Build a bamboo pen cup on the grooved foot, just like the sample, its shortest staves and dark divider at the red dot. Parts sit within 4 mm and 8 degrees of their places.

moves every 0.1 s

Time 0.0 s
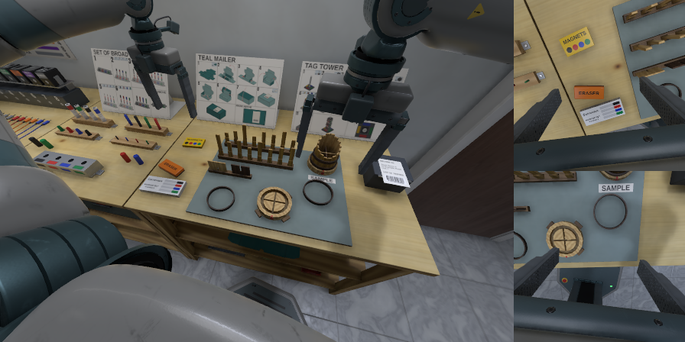C549 R540572317500600500593500463128e620519291 L432576376500600500593500464128e368522321

R501499499 L501499499
B495498500
B484491500
R500499497 L500498497 B470483500
B460478500
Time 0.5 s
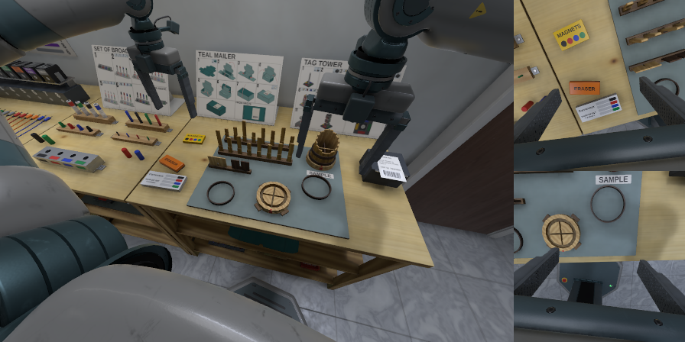C550 R540572316500600499593500463128e620518291 L432577375500600499593500464128e368521321

B457477500
B464480500
B478488500
hold
hold
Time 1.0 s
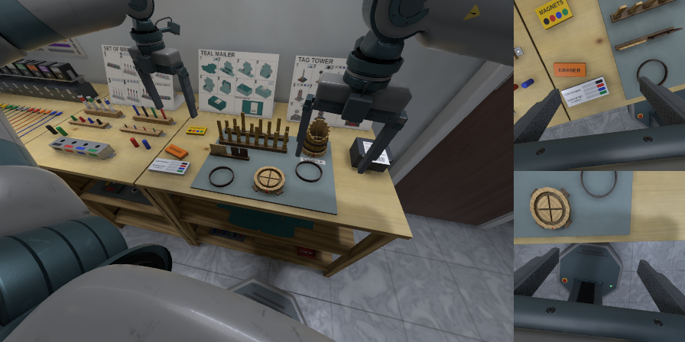C549 R540572318500600500593500463128e619519292 L432576377500600500593500464128e368522322

hold
hold
L501494493
hold
hold
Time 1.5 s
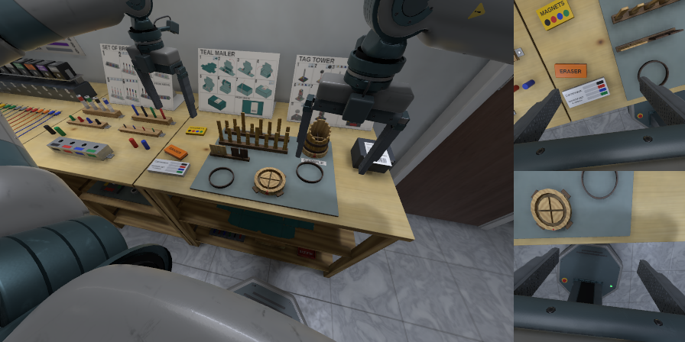C549 R540572317500600500593500463128e620519291 L432576376500600500593500464128e368522321

hold
hold
hold
hold
hold
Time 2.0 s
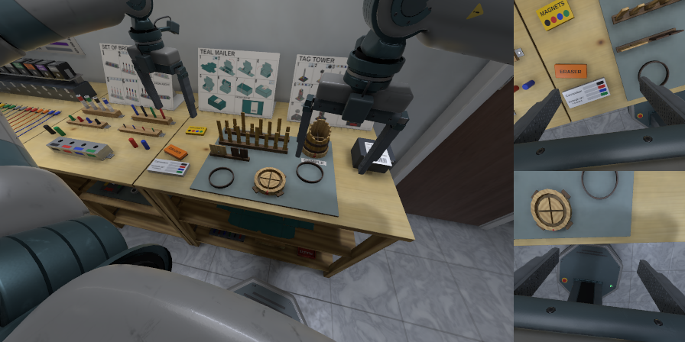C549 R540572317500600500593500463128e620519291 L432576376500600500593500464128e368522321

hold
R504499496 L513499498500510500460
R507499492 L528499497500522500460
R515499485 L552498495501541500460
R522500480 L570498494501556500460e542480531
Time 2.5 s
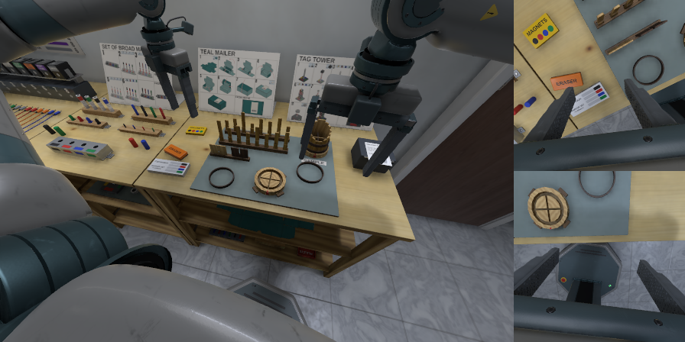C549 R543572314500600500593500463128e622519289 L442576375500600500580500440067e372519324

R527500475 L583499493500567500460e553477536
R529500472 L587500492500571500473e560479538
R529499471 L585502492500569499500e561485536
R528499472 L577508492500563499500e558493533
R528499472 L556524494500547499500e543505527
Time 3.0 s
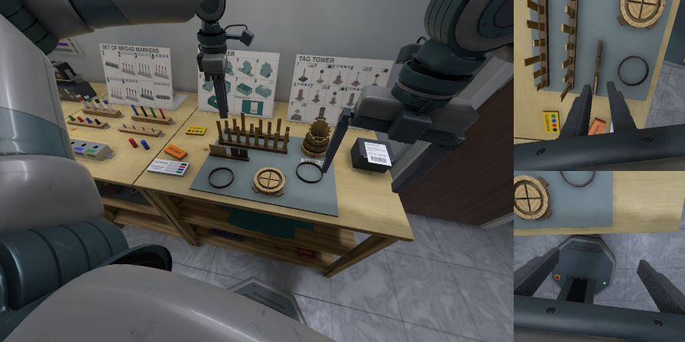C549 R554572304500600500593500463128e632520280 L474578373499600500498500400025e394511339

R526499473 L535543496500529499500e526517521
R522499478 L515562498500513499500e511528517
R515499484 L505572499500505499500e504532514
R508499491 L500564499
L499548499
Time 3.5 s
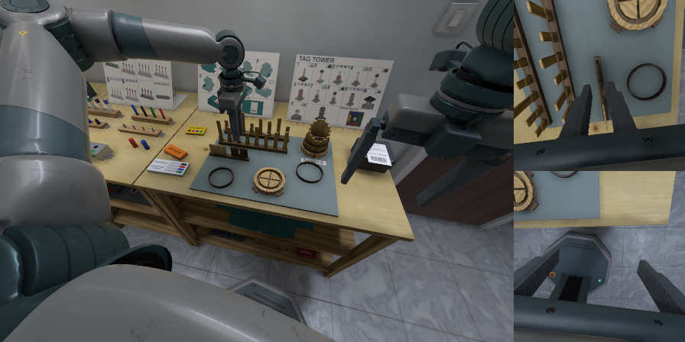C549 R561572297500600500593500463128e640521271 L480602373499600499480499402025e401520346

L500527499
hold
hold
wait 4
R500499498 L500498498
hold
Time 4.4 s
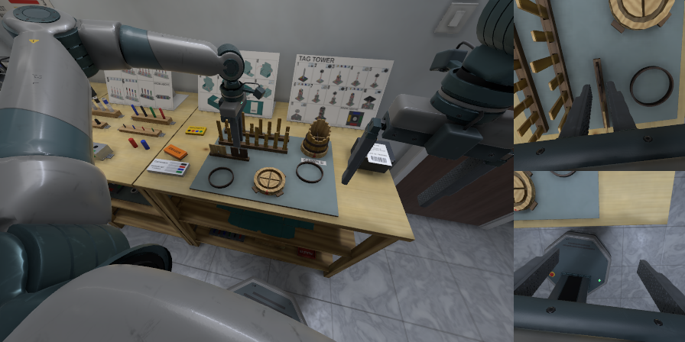C549 R561572297500600500593500463128e640521271 L480607373500600500480500402025e401524347

hold
L500498498
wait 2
L500504499
L499510500501500500500
L499521500
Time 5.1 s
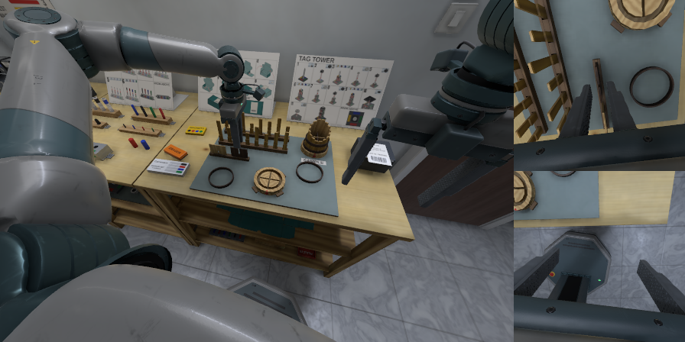C549 R561572297500600500593500463128e640521271 L480608373500600500480500402025e401524347

L499528500
L500528499
L500522499e504508504
L501512499e504504503
L501505499
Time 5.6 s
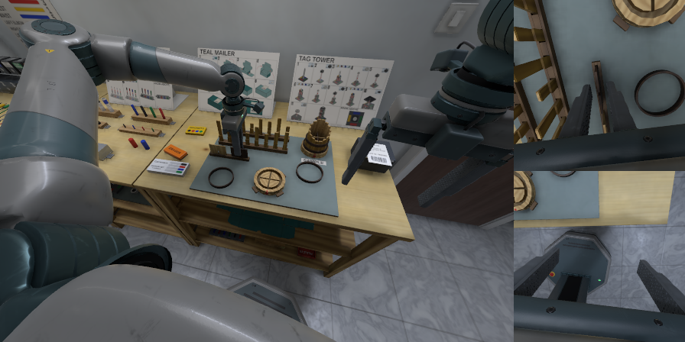C549 R561572297500600500593500463128e640521271 L480618373500600500480500402025e401528349

hold
L500500499500500500475
hold
hold
hold
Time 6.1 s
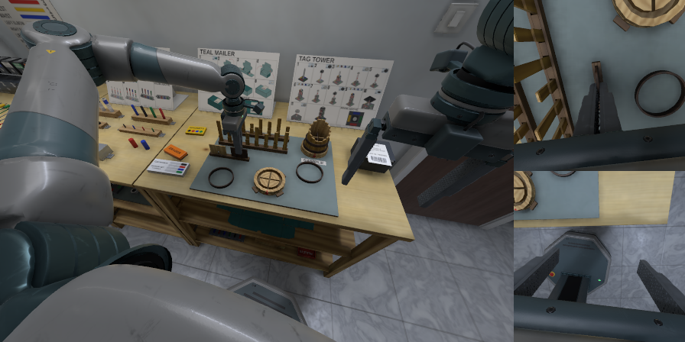C549 R561572297500600500593500463128e640521271 L480618373500600500480500402003e401529349

hold
hold
L500488499
L501475498500501500500
L504453495500507500500
L510439488500516500500e504472494
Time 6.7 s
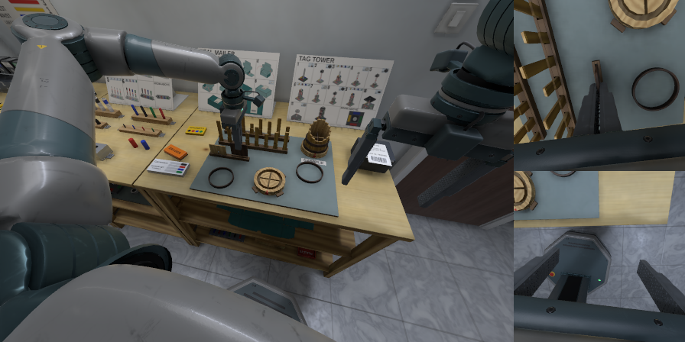C549 R561572297500600500593500463128e640521271 L481610372500600500476500403003e401526348

L521439476500534499500e511472496
L532451464500550499500e519477501
L540471456501562498500e527489507
R501499499 L544486453501568497500e531497511
L545500451501570497500e533502513
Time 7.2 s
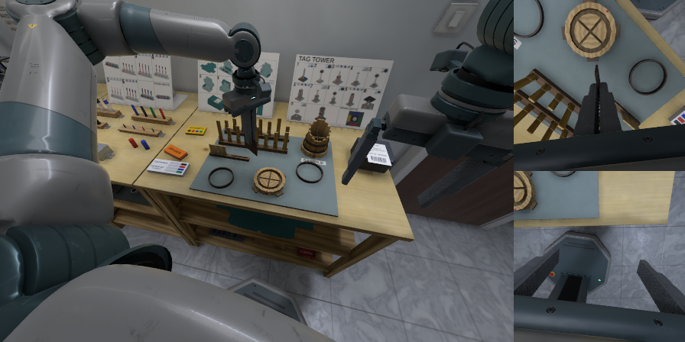C549 R561572297500600500593500463128e640521271 L495594358502600500417502444003e408518348

L544511451501570496500e536509515
L540528456502563496500e535517516
L533542464501552496500
L522545476501534497500
L511537487500518498500
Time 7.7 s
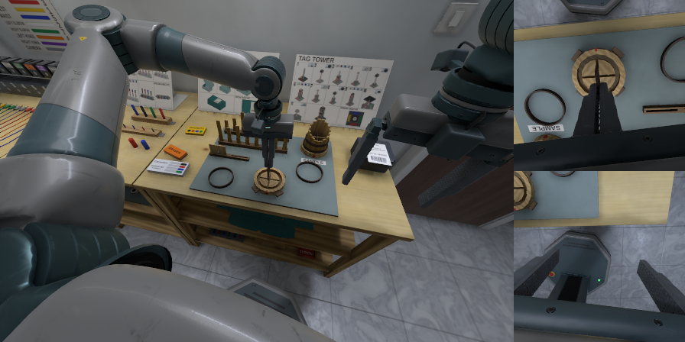C549 R561572297500600500593500463128e640521271 L509607344506600499402506517003e421524354

L504522494
L500510497500502499500
hold
hold
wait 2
L500501500
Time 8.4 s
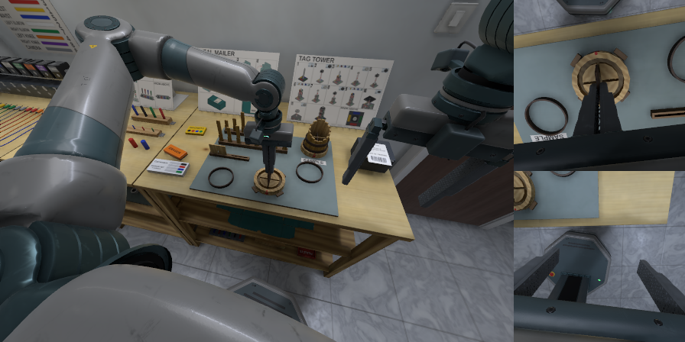C549 R561572297500600500593500463128e640521271 L509611343507600498402507520003e422528356

L500502500
L500503500
L499503500
hold
L498501499
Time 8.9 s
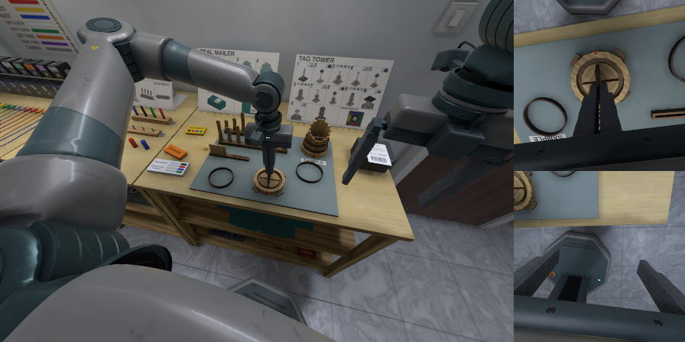C549 R561572297500600500593500463128e640521271 L509613343507600498402507520003e422529356

L498500499
L498500499
L500500499501500502500
L502500498501500504500
L503500498502500506500
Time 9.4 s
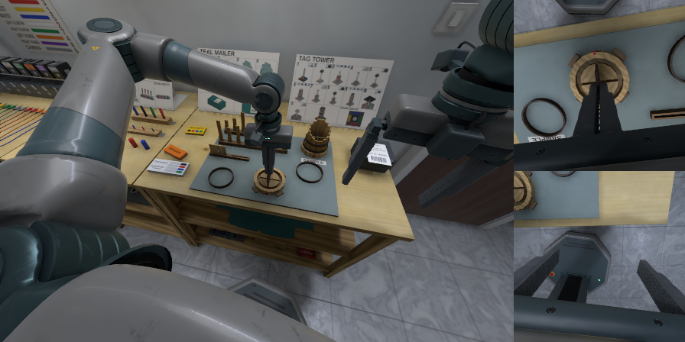C549 R561572297500600500593500463128e640521271 L509613343505600499402505520003e423529356

L504500498501500506500
L503500498501500504500
L501502499
L499504499
L499506500
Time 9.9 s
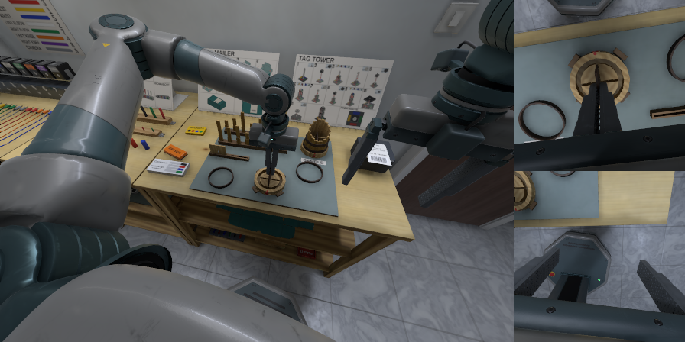C549 R561572297500600500593500463128e640521271 L510614343500600500402500520003e428528357

L499506499
L499506499
hold
hold
L500500500
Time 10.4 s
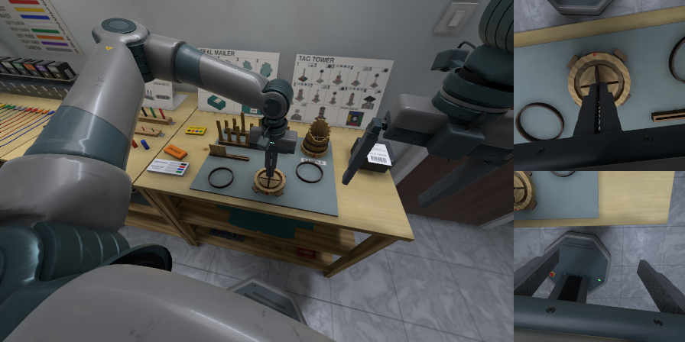C549 R561572297500600500593500463128e640521271 L509616343500600500402500520003e428529357

hold
hold
hold
L500499499500500500511
hold
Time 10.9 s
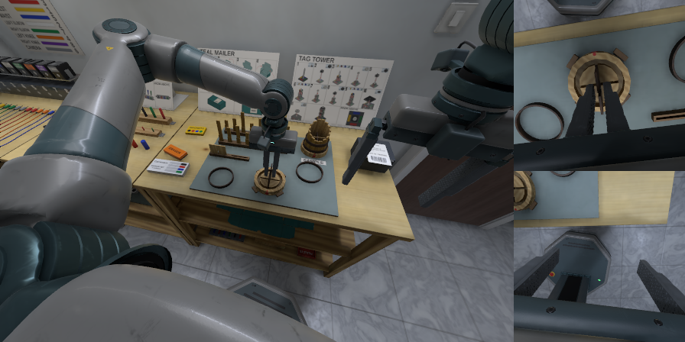C549 R561572297500600500593500463128e640521271 L510616343500600500402500520014e428529357

hold
hold
hold
hold
L499493499
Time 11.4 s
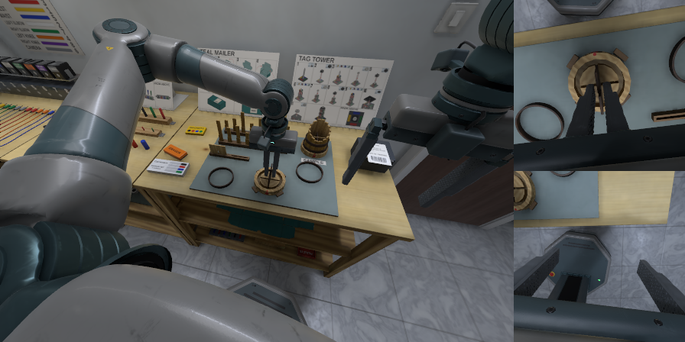C549 R561572297500600500593500463128e640521271 L510616343500600500402500520014e428529357

L499482499e499488497
L499474499
L499472500501499500500
L491479505500492500511
L478487515500479500500
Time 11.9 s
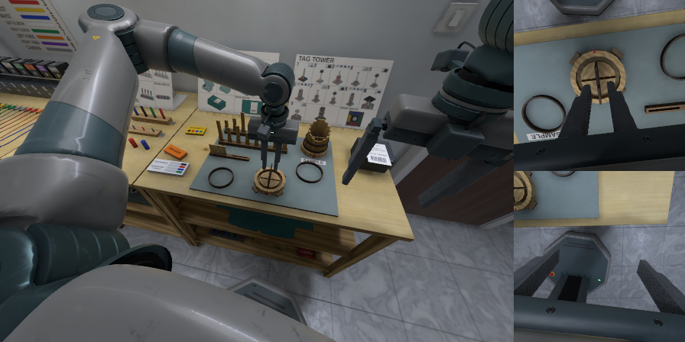C549 R561572297500600500593500463128e640521271 L508607344500600500401500516025e427524356

L460495528500463500500
L444498540500448500500e443502485
L434499547500439500500e437505481
L430499550500434500500e435504477
L429499550500433500500
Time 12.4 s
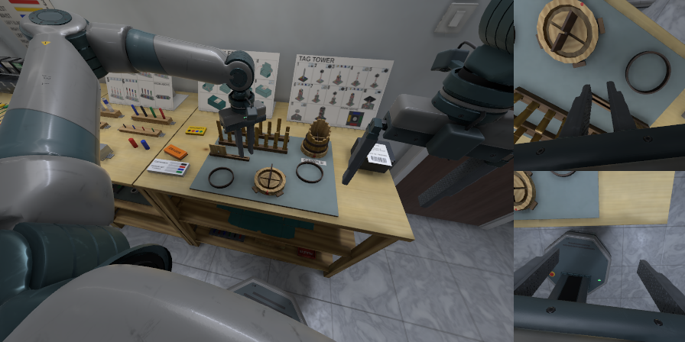C549 R561572297500600500593500463128e640521271 L485607360501600500417500444025e405525349

L429499550500432501500
L435499545500439501500
L447499537500450501500e469506483
L464499525501466501500
L481499513501481501500
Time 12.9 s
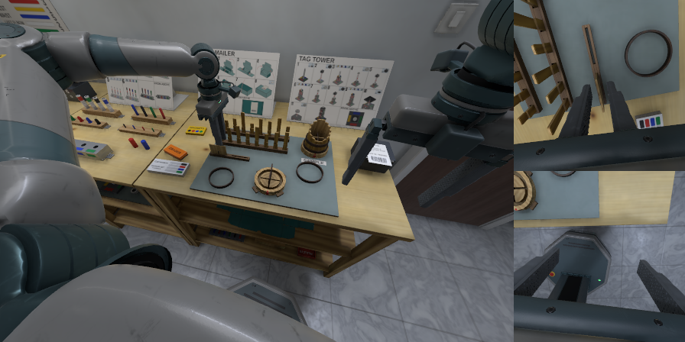C549 R561572297500600500593500463128e640521271 L463607376501600500477500403025e387528340

hold
hold
hold
hold
L501504499500501500500
L502511498
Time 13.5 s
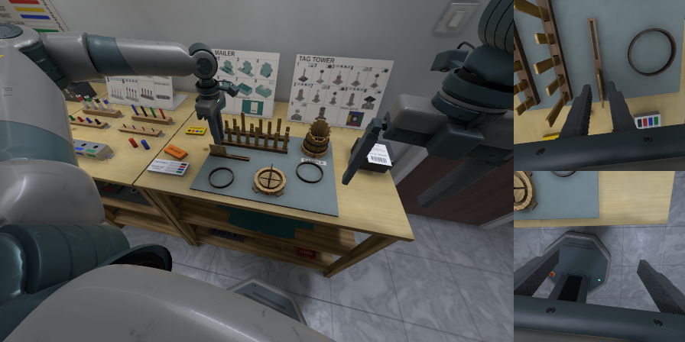C549 R561572297500600500593500463128e640521271 L462607377500600500480500402025e386529340

L502522499
L501530499
L500530499
L500524499
hold
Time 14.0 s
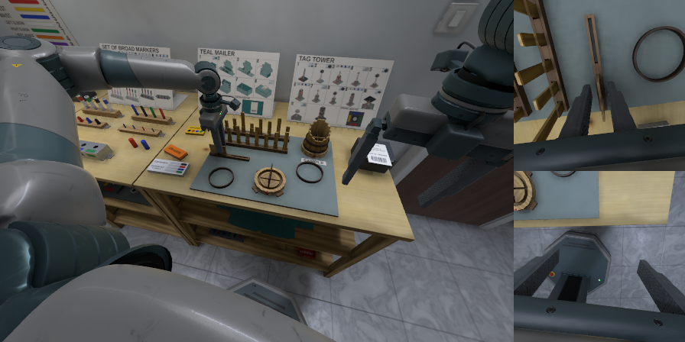C549 R561572297500600500593500463128e640521270 L462618377500600500480500402025e387533341

L501505498
hold
L501499499500500500475
L500499499
hold
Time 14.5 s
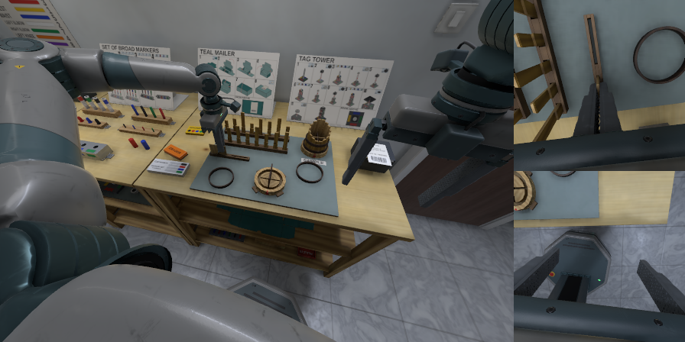C549 R561572297500600500593500463128e640521271 L462619377500600500480500402003e387534342

L500499499
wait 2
L500486499
L501471499e499487497
L502449498500500497500e495480492
L506436495499500494500e493478490
L519442485498500491500e496481492
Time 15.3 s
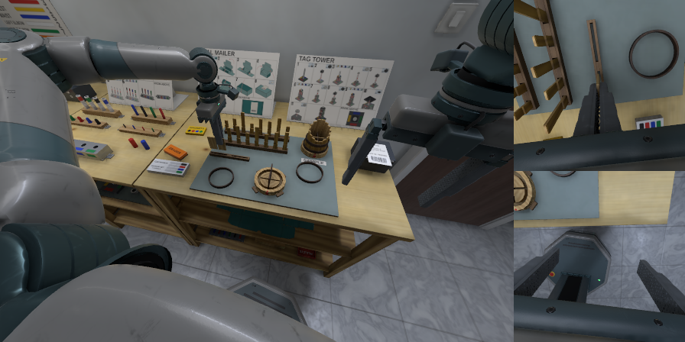C549 R561572297500600500593500463128e640521270 L463607377503600500480501402003e385529339

L534458473498500490500
L552478459497500490500
L564490450497500490500
L571496444497500490500e531491517
L573498442497500490500e536489518
